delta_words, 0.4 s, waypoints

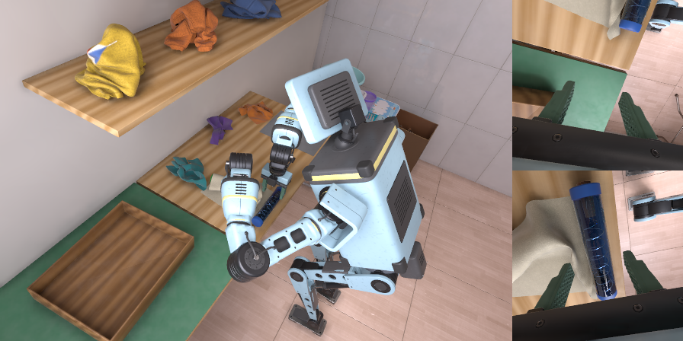R 177 1046 959, 0 100 0, 88 0 -48, 68. L 29 966 804, 0 100 -1, 88 -1 -48, 61. Base. Camera 1149, 7 69 72, 99 -10 0

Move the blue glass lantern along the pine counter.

R left 3 down 3 near 6 cw 2 close 3 L left 1 down 1 near 2 cw 2 B500500500
